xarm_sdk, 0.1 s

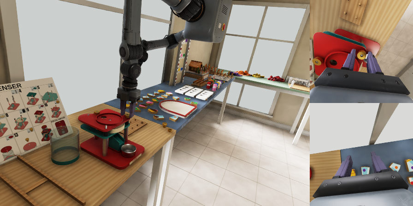R 486 95 198, 55 -3 -84, 1 -100 4, 57. L 120 569 170, 0 -1 -100, -99 -17 0, 35. Base. Camera -370 1253 550, 43 -83 -35, -86 -50 12
right.set_servo_cartesian([485.8, 95.0, 198.3, 177.2, -33.1, 2.3])
right.set_gripper_position(515)
left.set_servo_cartesian([119.6, 569.5, 170.3, -179.8, -0.3, -80.4])
left.set_gripper_position(317)
base.move(0.0, 0.0, 0.0)

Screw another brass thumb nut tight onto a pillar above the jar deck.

right.set_servo_cartesian([485.8, 95.0, 198.3, 177.2, -33.0, 2.2])
left.set_servo_cartesian([119.2, 569.5, 170.3, -179.8, -0.3, -61.9])
base.move(0.0, 0.1, 0.0)
